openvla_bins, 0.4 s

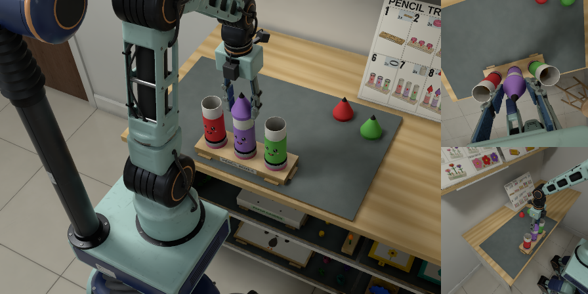R 55 -100 1416, 8 67 74, 87 32 -38, 55. Base. Camera 1189, -8 -66 -74

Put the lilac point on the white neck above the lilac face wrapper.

129 133 134 128 128 128 98 128 128 128
